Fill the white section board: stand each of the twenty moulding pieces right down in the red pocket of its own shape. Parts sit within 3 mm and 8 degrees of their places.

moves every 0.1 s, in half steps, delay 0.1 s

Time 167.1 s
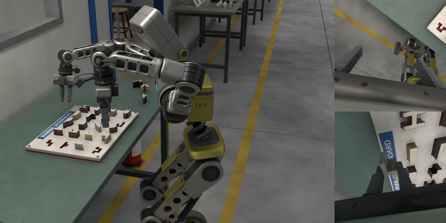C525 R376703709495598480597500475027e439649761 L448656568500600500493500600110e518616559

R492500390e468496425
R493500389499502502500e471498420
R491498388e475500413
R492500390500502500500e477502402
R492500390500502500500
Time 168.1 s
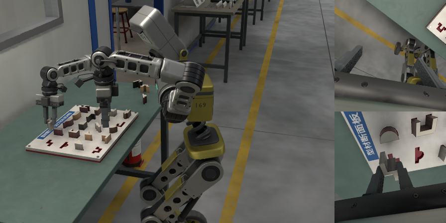C525 R372704651494598479596500472027e429653710 L448656568500600500493500600110e518616559

R497548472
R498546492
R497536501
R499526502
R499522502
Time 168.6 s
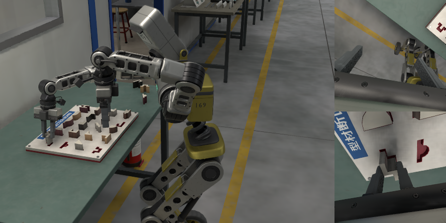C525 R371715643494598479596500472027e430661700 L448656568500600500493500600110e518616559

R502520501
R500512500
hold
hold
hold
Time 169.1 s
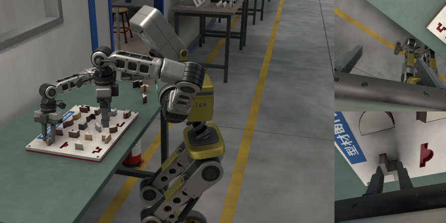C525 R371719643494598479596500472027e430663701 L448656568500600500493500600110e518616559

hold
R500502500500500500510
R500502500500500500509
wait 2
R500486500
R500462500
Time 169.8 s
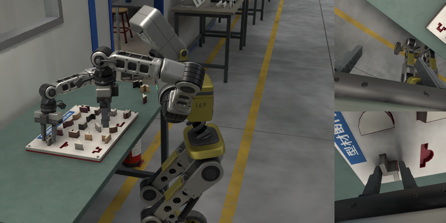C525 R371719643494598479596500472036e430663701 L448656568500600500493500600110e518616559

R503446518500496500500e497462524
R510450551501490498500e488452566
R515466583503478499500
R522482599503462499500
R527492605503448499527
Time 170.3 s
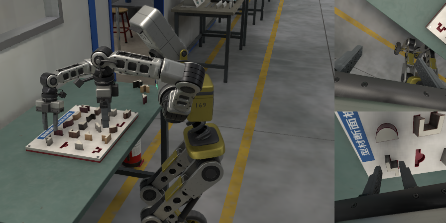C525 R373709653496598480598500480036e428654713 L448656568500600500493500600110e518616559

R531498608503444499500
R534500607503442499500e511492597
R536500606506442499500
R541500607506442499500
R542500605504442500500
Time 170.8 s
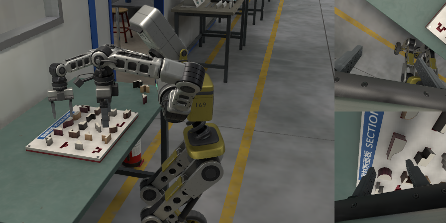C525 R381708681505598483595501530063e430651741 L448656568500600500493500600110e518616559

R543500604503440502500
R546500603503440502500e539500580
R548500602504442500500e546498577
R552500600504442500500e551504576
R553502598502442501500e557510574
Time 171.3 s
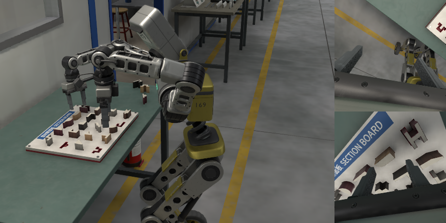C525 R395708711511599491562500578063e442652768 L448656568500600500493500600110e518616559

R553500598501442503500e562510570
R557500596502442504500e568510568
R560500595503442502500
R562500592502442501500
R563500590501442503500
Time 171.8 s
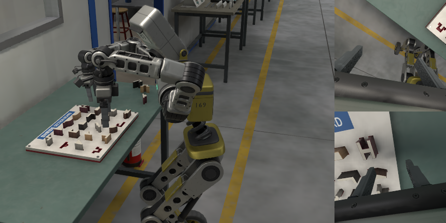C525 R408708735510599498518500598063e457655783 L448656568500600500493500600110e518616559

R564500589501442503500
R568500586501440503500
R569500585501440503500
R570500583499442502500
R574500581499442502500
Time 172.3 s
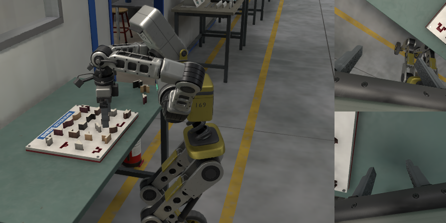C525 R426708758506600503465500594063e483663796 L448656568500600500493500600110e518616559

R575500579498442503500
R577500576498440503500e605548496
R578502574497440501500e605540489
R581504573497442501500e606518480
R583502570497442501500e607494474
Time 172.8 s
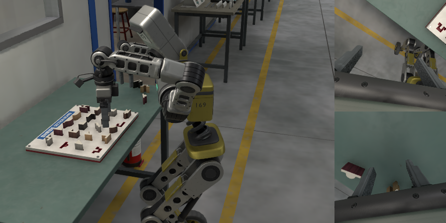C525 R446708779502600502422500562063e512674797 L448656568500600500493500600110e518616559

R578504564499442502500e603480469
R569510556497444501500e587472468
R554514542497454501500e562468471
R535518527500468500500e539470480
R517516514500482500500e521476490
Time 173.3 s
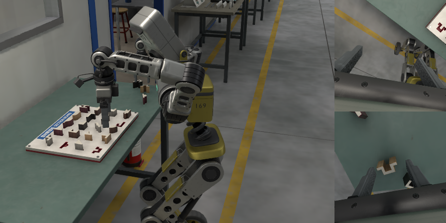C525 R466710795500600500402500518063e536670789 L448656568500600500493500600110e518616559

hold
hold
R500500500
hold
R500508500
R500520500
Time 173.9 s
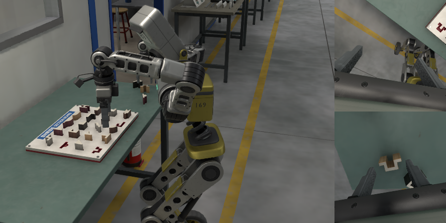C525 R468712797500600500401500510063e539667787 L448656568500600500493500600110e518616559

R500528500
R500532500
R500532500
R500526500
R500516500
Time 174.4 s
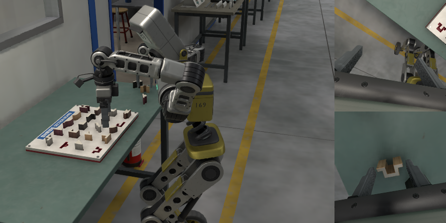C525 R468719797500600500401500510063e539667787 L448656568500600500493500600110e518616559

hold
hold
R500500500500500500460
R500500500500500500460
R500500500500500500460
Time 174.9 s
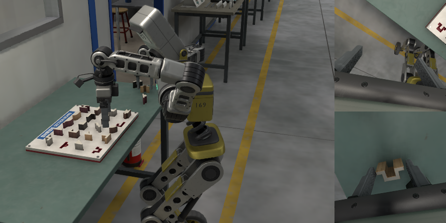C525 R468721797500600500401500510054e540667787 L448656568500600500493500600110e518616559

R500500500500500500490
R500498500500500500490
R500490500500500500490
R500478500
R500462500e498502503
R500450500e495504504
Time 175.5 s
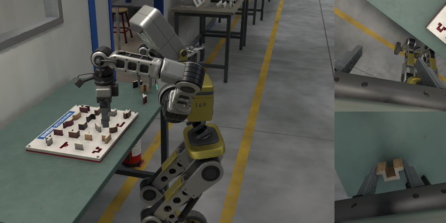C525 R468719797500600500401500510051e540666787 L448656568500600500493500600110e518616559

R500446500e494498506
R500452500e496484502 Le501500498
R500472500e497482501
Re500492500
hold
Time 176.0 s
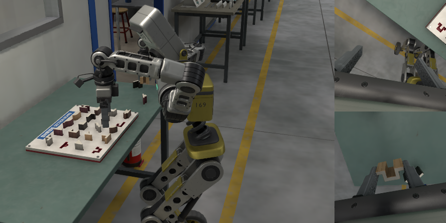C525 R468707797500600500401500510051e539664788 L448656568500600500493500600110e518616559

hold
R479488489500504500500e483478508
R455476474500510500500e461474520
R430478453500518500500
R415488441500526500500
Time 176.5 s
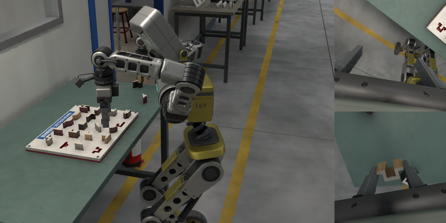C525 R464705794500600500401500514051e535661790 L448656568500600500493500600110e518616559

R411496431500530500500
R414498426500530500500
R420500420500532500500
R422500417500532500500
R427500413499532502500
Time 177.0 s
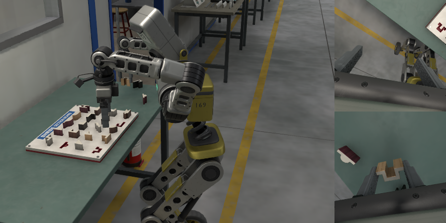C525 R439703774501600501409500542051e502663798 L448656568500600500493500600110e518616559

R432500409499532502500
R437500405500532500500
R441500403500532500500e387516473
R446500399500532500500e394508465 Le501498498
R452500398499532502500
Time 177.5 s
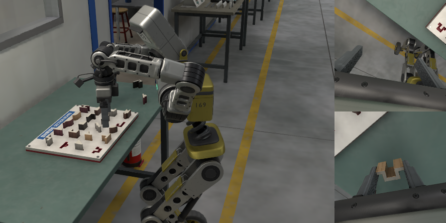C525 R423703751501600500423500564051e477668794 L448656568500600500493500600110e518615559

R457500396499530502500
R461500394500530500500
R467500391500532500500e413492435
R471500389500532500500e424472433 Le500502500
R479500389499532502500e433476431
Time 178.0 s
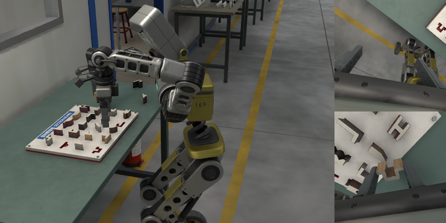C525 R412703723501600501444500583051e451669780 L448656568500600500493500600110e518615559

R483500389499532502500e437486424
R487500387499530502500
R491500388500530500500
R498498387500532500500
R504500386499532502500
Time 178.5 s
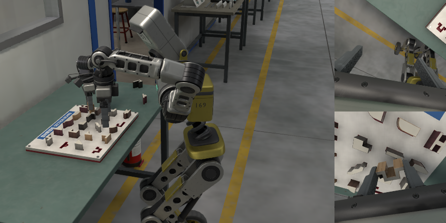C525 R408703693501600501470500595051e434664758 L448656568500600500493500600110e518616559

R510500388499532502500
R515500388499530502500e478486405
R519500389497530501500
R525500390498532499500
R531500392500532500500
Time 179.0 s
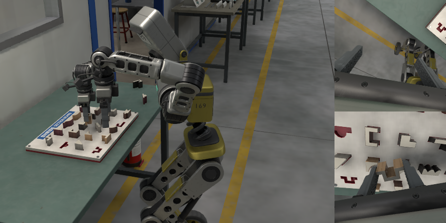C525 R411703663500600500498500600051e427662732 L448656568500600500493500600110e518617559

R536500392500530500500
R542504394499528502500
R545512400499524502500
R538526422499516502500
R526542448498508499500
